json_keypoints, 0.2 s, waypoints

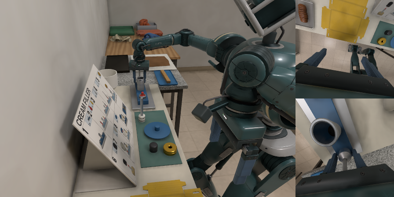R 445 -436 61, 0 -1 -100, 98 -19 0, 46. L 321 350 237, 0 -1 -100, 0 -100 1, 110. Base. Camera 531 646 567, -11 -86 -50, -99 12 0
{"right": {"points": [444.9, -434.5, 180.8, 412.1, -429.3, 60.8, 477.2, -442.0, 60.8]}, "left": {"points": [320.1, 350.1, 356.7, 320.6, 284.5, 237.1, 320.4, 414.5, 236.4]}, "base": [0.0, 0.0, 0.000]}

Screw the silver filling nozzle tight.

{"right": {"points": [444.2, -434.5, 180.8, 412.9, -445.6, 60.8, 476.2, -425.6, 60.8]}, "left": {"points": [320.1, 350.1, 356.4, 320.6, 284.5, 236.7, 320.4, 414.5, 236.0]}, "base": [0.1, 0.1, 0.000]}
